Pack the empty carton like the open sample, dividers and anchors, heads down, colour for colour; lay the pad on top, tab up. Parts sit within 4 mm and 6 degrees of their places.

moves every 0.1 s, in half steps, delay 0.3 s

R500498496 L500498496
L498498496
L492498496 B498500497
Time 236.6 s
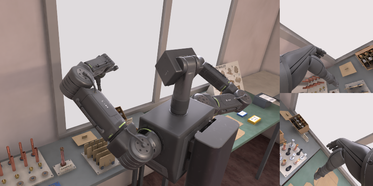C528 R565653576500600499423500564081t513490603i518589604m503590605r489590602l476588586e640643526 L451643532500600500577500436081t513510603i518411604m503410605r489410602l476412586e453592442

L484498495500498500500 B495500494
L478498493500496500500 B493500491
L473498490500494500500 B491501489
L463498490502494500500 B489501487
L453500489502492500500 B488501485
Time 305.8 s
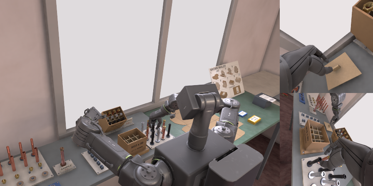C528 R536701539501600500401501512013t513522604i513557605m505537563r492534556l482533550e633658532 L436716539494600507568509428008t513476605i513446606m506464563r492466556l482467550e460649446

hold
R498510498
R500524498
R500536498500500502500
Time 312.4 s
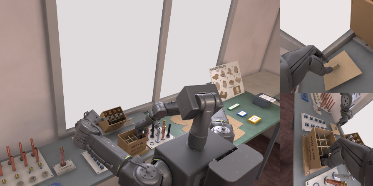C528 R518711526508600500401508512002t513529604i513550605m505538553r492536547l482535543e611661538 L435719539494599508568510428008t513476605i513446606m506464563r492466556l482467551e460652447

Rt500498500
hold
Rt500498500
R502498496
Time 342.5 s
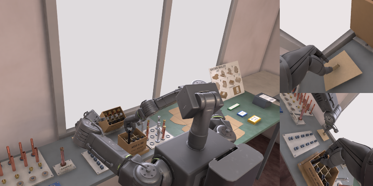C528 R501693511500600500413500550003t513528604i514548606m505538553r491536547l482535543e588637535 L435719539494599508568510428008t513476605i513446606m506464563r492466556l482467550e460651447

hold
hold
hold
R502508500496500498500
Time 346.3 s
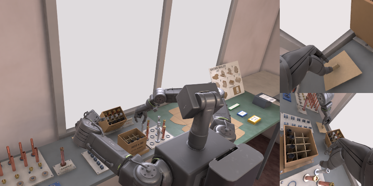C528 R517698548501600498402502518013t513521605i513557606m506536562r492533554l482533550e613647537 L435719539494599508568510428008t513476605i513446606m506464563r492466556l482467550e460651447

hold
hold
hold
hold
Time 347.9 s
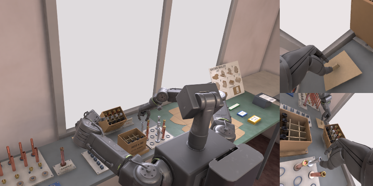C528 R520703558500600500401500512013t513521605i513557606m506536562r492534555l482533550e615651537 L435719539494599508568510428008t513476605i513446606m506464563r492466556l482467550e460651447

R500516496
hold
hold
Rt500503500i500496500
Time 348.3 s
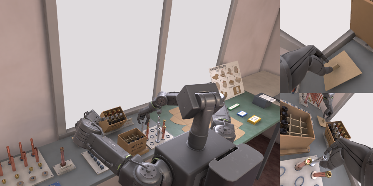C528 R520709558500600500401500512013t513521605i513557606m506536562r492534555l482533550e615654537 L435719539494599508568510428008t513476605i513446606m506464563r492466556l482467550e460651447

Rt500506500i500494500
Ri500494500
Rt500505500i501494500
Rt500505500i501494500
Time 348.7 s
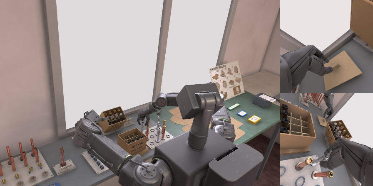C528 R520710558500600500401500512012t513522605i513556606m506536562r492534555l482533550e614654537 L435719539494599508568510428008t513476605i513446606m506464563r492466556l482467551e460651447

Rt500501500
Rt500505498i500495498
R500500498t501510496i501491496m500500498r499500498l500500498
R500498498t501512496i501490496m500500497l501500498
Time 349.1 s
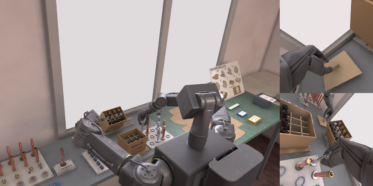C528 R520710558500600500401500512003t513527605i513550606m506536562r492534555l482533550e614654537 L435719539494599508568510428008t513476605i513446606m506464563r492466556l482467550e460651447

R500482498r500500497
R500462498i502490497m500500497l501500498e498484500
R500428498m500500497r500500498e502472498
R500398496r500500498l500500498e504460496
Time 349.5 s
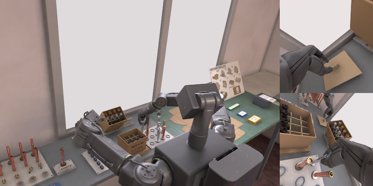C528 R520710558500600500401500512002t513528604i513549605m506536561r491534554l482533549e614654537 L435719539494599508568510428008t513476605i513446606m506464563r492466556l482467550e460651447

R499384486500504500500m500500497r500500498l500500498e500456496
R496384474498510500500e500452494
R491408451498520500500m500500497r500500498l500500498e498454494
R486434431500528500500e494456494
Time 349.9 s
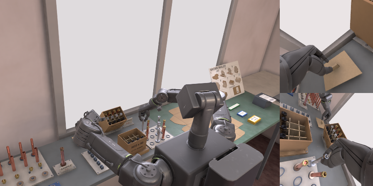C528 R520701559500600500401500512002t513528604i514549606m506536557r492534551l483533547e615650537 L435719539494600508568510428008t513476605i513446606m506464563r492466556l482467551e460651447

R481466411500536500500e488464495
R480488403500540500500t502510497m500501499r500501499l500501499e482468497
R482500407500540502500e474474498
R483504421500534502500e470480500
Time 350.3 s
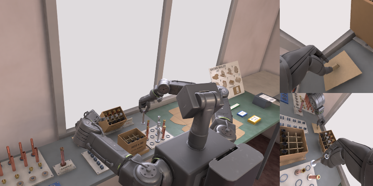C528 R519685552500600500402500521002t512528604i514549606m506536554r492534549l482533544e616642536 L435719539494600508568510428008t513476605i513446606m506464563r492466556l482467550e460651447

R488504441500526502500e472484500
R492502459498516500500r499501499l500501499
R495500476498510500500
R499500484
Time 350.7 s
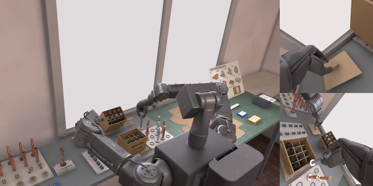C528 R516684538500600501409500542002t513528604i514549606m506537553r492534548l482534543e613638536 L435719539494600508568510428008t513476605i513446606m506464563r492466556l482467550e460651447

hold
hold
hold
R500498498
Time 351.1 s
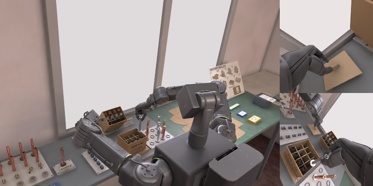C528 R515684532500600500413500549002t513528604i514549606m506537553r491535547l482535543e610636536 L435719539494599508568510428008t513476605i513446606m506464563r492466556l482467550e460651448

hold
hold
hold
hold
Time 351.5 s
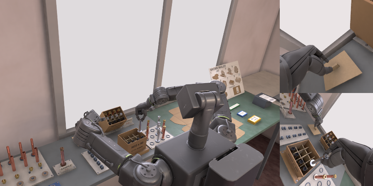C528 R515684532500600500413500549002t513528604i514549606m506537553r491535547l482535543e610636536 L435719539494599508568510428008t513476605i513446606m506464563r492466556l482467550e460651447

R500510500
R500522502
R502538504
R504546504
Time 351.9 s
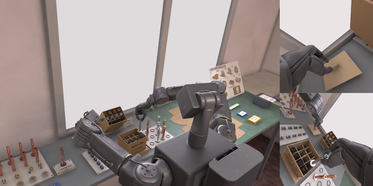C528 R515684532500600500413500549002t513528604i514549606m506537553r491535547l482535543e610636536 L435719539494599508568510428008t513476605i513446606m506464563r492466556l482467550e460651447

R504546502
R504542500
R502532498
R502524498
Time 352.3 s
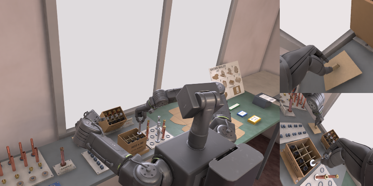C528 R515690533500600500413500549002t513528604i514549606m506537553r491535547l482535543e610639536 L435719539494599508568510428008t513476605i513446606m506464563r492466556l482467550e460651447

R500514498
hold
hold
hold
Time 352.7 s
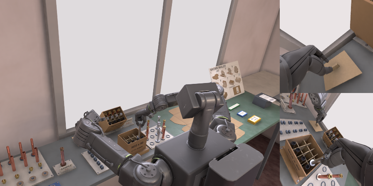C528 R515696534500600500413500549002t513528604i514549606m506537553r491535547l482535543e610642537 L435719539494599508568510428008t513476605i513446606m506464563r492466556l482467550e460651447

hold
R500508494502502500500
R500520492504500502500e496506502
R503542490506500502500e494518504
R503558490506500504500e490524503
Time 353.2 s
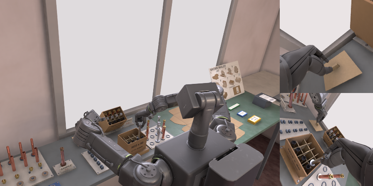C528 R515697534500600500413500549002t513528604i514549606m506537553r491535547l482535543e610642537 L435719539494599508568510428008t513476605i513446606m506464563r492466556l482467550e460651447

R502562492e492532505
R500556494504500502500e492532505
R500542498e490524503
R500528498t502508498i501492497r500501500
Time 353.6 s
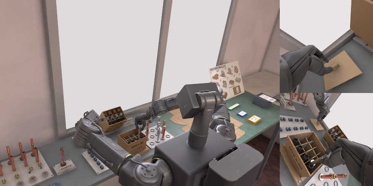C528 R515703533499600502413498550002t513528604i514549606m506537553r491535547l482535543e609644537 L435719539494599508568510428008t513476605i513446606m506464563r492466556l482467550e460651447

R502514498t501503499i500497499
Rt500499500i500501500r500499500
Rt499499500i500501500r500499500
Rt499498500i500502500
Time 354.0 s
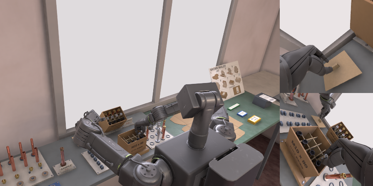C528 R515711532498600504413496550003t513528604i514549606m506537553r491535547l482535543e608649538 L435719539494599508568510428008t513476605i513446606m506464563r492466556l482467550e460651447

R500500498t500497500i500502500
Rt500496500i500503500
Rt499496500i500502500
Rt499496500
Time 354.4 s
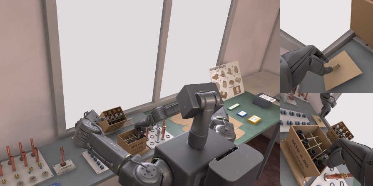C528 R515712532498600504413496550005t514527604i514552606m506537553r491535547l482535543e608649538 L435719539494599508568510428008t513476605i513446606m506464563r492466556l482467550e460651447

hold
R502496498
R502484498t498497500
R502468498
R504448500
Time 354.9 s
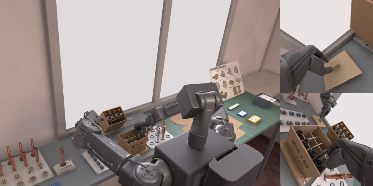C528 R515712532498600504413496550009t514524604i514554606m506537553r491535547l482535543e608649538 L435719539494599508568510428008t513476605i513446606m506464563r492466556l482467551e460651447

R508434500500498500500t499496500i500504499m500500502r500500501l500500501
R522436507498490500500t500499500i499504499m500500505r500500503l501498502
R541444517498480498500t500501501i499503500m500499506r500499503l500498504
R564460528498470498500t500502500m500499506r500499506l500499503
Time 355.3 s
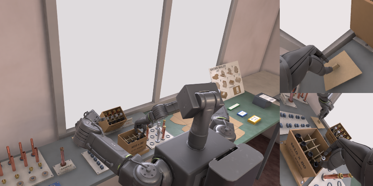C528 R516707532498600504413496550012t512521604i514554606m506537553r491535547l482535543e609647538 L435719539494599508568510428008t513476605i513446606m506464563r492466556l482467550e460651447

R584476535498462496500l500501504e598500476
R596490540498458496500i500499500l501500504e602510470
R600498542498458496500m499501502r500500502l501499502
R590508540498466496500l500500501
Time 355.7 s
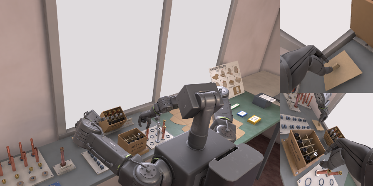C528 R523698536498600503408497539013t512521604i513558606m506536560r492534553l482533546e617644536 L435719539494599508568510428008t513476605i513446606m506464563r492466556l482467550e460651447

R578516533498474498500l500500501
R555518521498484498500
R537516514
R518510505
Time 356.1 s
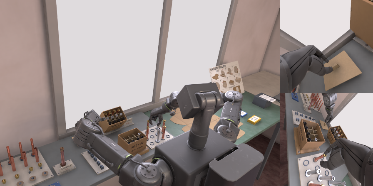C528 R538698543500600501402499518013t512522604i513557606m505537562r492534555l482533549e634647531 L435719539494599508568510428008t513476605i513446606m506464563r492466556l482467550e460651447

R508506500
hold
hold
hold
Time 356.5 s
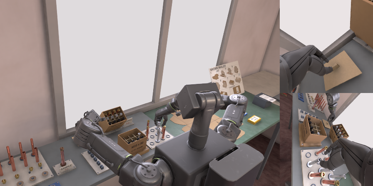C528 R545701545500600500401500513013t512522604i513557606m505537562r492534555l482533550e640650528 L435719539494599508568510428008t513476605i513446606m506464563r492466556l482467550e460651447

R500510498
R498522498500498500500
R498536498
R498542498
R500538498
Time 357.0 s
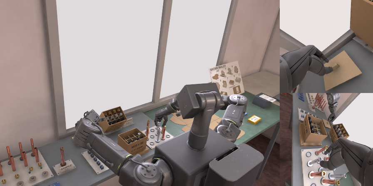C528 R545702545500600500401500513013t512522604i513557606m505537562r492534555l482533550e640650528 L435719539494599508568510428008t513476605i513446606m506464563r492466556l482467550e460651448

R500530498
hold
hold
hold
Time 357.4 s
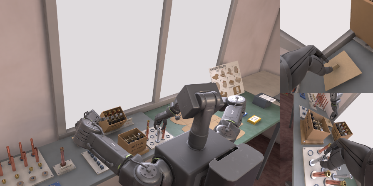C528 R545709546500600500401500512013t512522604i513557606m505537562r492534555l482533550e640652528 L435719539494599508568510428008t513476605i513446606m506464563r492466556l482467550e460651448

R500500496t500502501i500496500
Rt500504501i500494500
Rt500505500i500494500
Rt500506500i500493500
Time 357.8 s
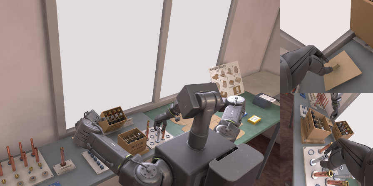C528 R545710546500600500401500512013t512522604i513557606m505537562r492534555l482533550e639652529 L435719539494599508568510428008t513476605i513446606m506464563r492466556l482467550e460651447

R500498498t500506500i501494500
Rt500503500
Rt500505498i501494498m500500499
Rt501510496i501489496m500500497r500500498l500500498
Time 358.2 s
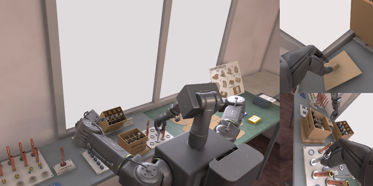C528 R545710546500600500401500512004t512527605i513550606m505537563r492534555l482533550e639652529 L435719539494599508568510428008t513476605i513446606m506464563r492466556l482467550e460651447

R500496498t501511496l501500498
R500482498t501512496i502489496m500500497r500500497
R500462496m500500497l501500498
R500428496t501511497r500500498e504478496
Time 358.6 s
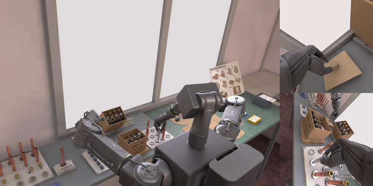C528 R545710546500600500401500512003t513527605i513549606m505537561r492534554l482533549e639652529 L435719539494599508568510428008t513476605i513446606m506464563r492466556l482467551e460651448

R496396496m500500497r500500498l500500498e502466496
R489380491500502500500
R475382482500506500500m500500498r500500498l500500498
R450408469500512500500m501500498r500500498
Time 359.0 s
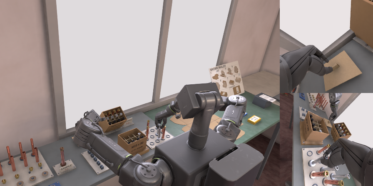C528 R545703546500600500401500512003t513528604i513548606m505537558r492534552l483533547e640651528 L435719539494599508568510428008t513476605i513446606m506464563r492466556l482467550e460651447

R427436455500516500500
R403466442500522500500m500500498r500501498l500501498
R390486433500526500500e390452531
R382500429500528500500e374450526
